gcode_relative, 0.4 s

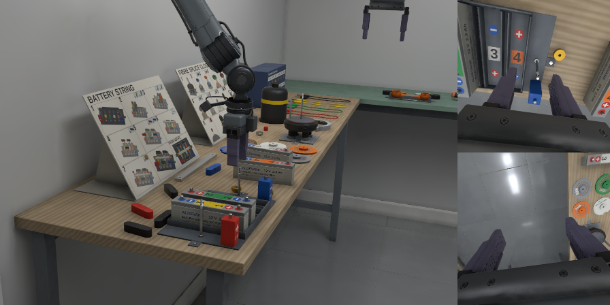R 320 19 423, 0 0 -100, 0 100 0, 94. L -74 323 117, 0 0 -100, 100 -3 0, 52. Base. Camera -1301 -91 516, 90 32 -29, 34 -94 3

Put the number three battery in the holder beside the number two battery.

T2 G91 G1 X109.0 Y4.7 Z-0.8 A0.2 B-0.1 C-1.4 S51.8
